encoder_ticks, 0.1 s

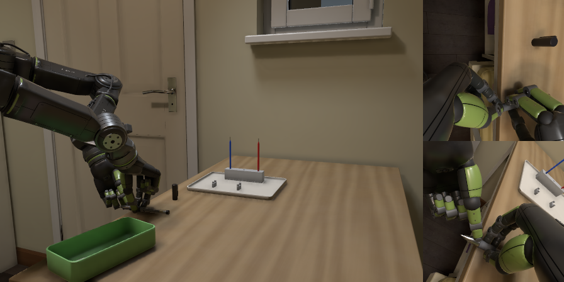R joints 85 1 -117 58 -52 33 137, 522 111 14, -1 1 -100, 17 98 0, 6, tips 14 35 124, 24 56 124, 7 57 125, -10 43 56, -22 42 51. L joints 71 47 -107 115 26 -54 -147, 489 124 13, 66 -64 -39, -5 -55 83, 0, tips 17 -43 123, 18 -50 124, 6 -44 69, -10 -40 62, -21 -39 56. Torso joints 368. Base. Camera 929 -667 317, -27 95 -17, 96 27 -2
3019,2058,716,2713,1460,2421,3610,6,14,35,124,24,56,124,7,57,125,-10,43,56,-22,42,51,2851,2582,834,3352,2342,1438,372,0,17,-43,123,18,-50,124,6,-44,69,-10,-40,62,-21,-39,56,368,0,0,2048

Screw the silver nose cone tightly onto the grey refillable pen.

3003,2057,716,2702,1459,2420,3598,0,18,66,111,21,44,119,5,43,118,-10,43,56,-22,42,51,2847,2571,834,3344,2340,1436,375,0,17,-56,118,19,-39,119,6,-44,67,-10,-41,60,-21,-40,54,368,0,0,2048
